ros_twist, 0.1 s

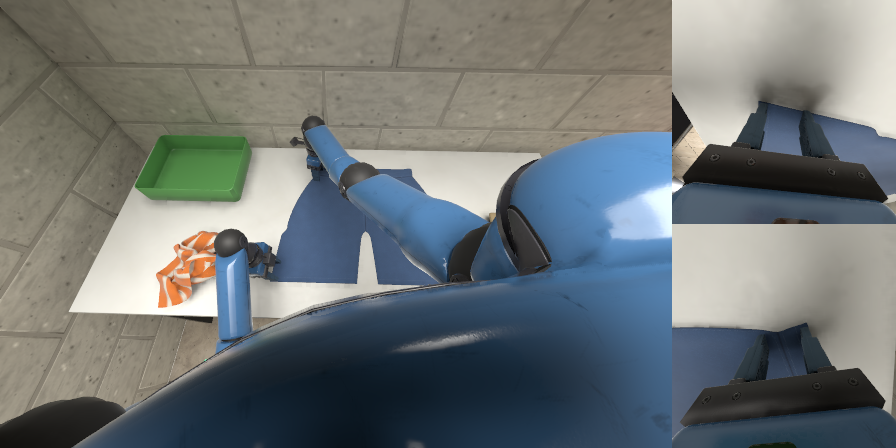R 689 -189 15, 1 0 -100, 81 -58 1, 46. L 364 82 17, -11 -23 -97, 91 -42 0, 46. Base. Head -22 63. Camera 87 -24 770, 42 -17 -89, -38 -93 0

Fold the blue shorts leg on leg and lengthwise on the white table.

right_twist: {linear: {x: -0.013, y: 0.009, z: 0.001}, angular: {x: 0.00, y: 0.00, z: 0.00}}
right_gripper: {position: 0.036}
left_twist: {linear: {x: 0.013, y: -0.006, z: -0.010}, angular: {x: 0.00, y: 0.00, z: 0.00}}
left_gripper: {position: 0.036}
cmd_vel: {linear: {x: 0.000, y: 0.000}, angular: {z: 0.00}}
head: {pan: 0.00, tilt: 0.00}
